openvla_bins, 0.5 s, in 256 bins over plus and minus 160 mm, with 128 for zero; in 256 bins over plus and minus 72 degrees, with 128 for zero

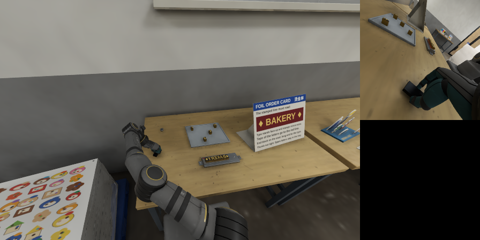R -142 196 732, 4 69 72, 94 21 -25, 10, tips 13 23 104, 13 54 105, 5 37 59. Base. Camera 626, 0 -78 -63

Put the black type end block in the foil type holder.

145 101 105 129 118 120 0 128 128 128 128 128 128 128 128 126 128 128 128
